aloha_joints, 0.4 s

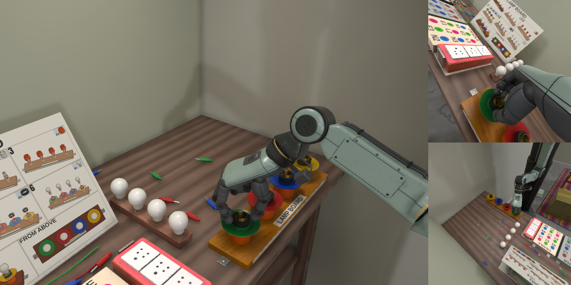R joints 24 -10 117 19 -75 -30, 480 -92 934, 1 0 -100, 99 12 1, 35, tips 12 27 148, 33 80 150, 9 82 150, -13 52 67. Torso joints 787. Base. Camera 347 495 1447, 28 -83 -48, -95 -32 1
[0.423, -0.167, 2.050, 0.328, -1.317, -0.531, 0.31, 0.012, 0.027, 0.148, 0.033, 0.080, 0.150, 0.009, 0.082, 0.150, -0.013, 0.052, 0.067, 0.787, 0.000, 0.000, 0.000]

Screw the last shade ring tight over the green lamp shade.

[0.421, -0.123, 2.068, 0.350, -1.398, -0.565, 0.45, 0.016, 0.018, 0.148, 0.032, 0.091, 0.150, 0.009, 0.091, 0.150, -0.013, 0.049, 0.073, 0.787, 0.000, 0.000, 0.001]
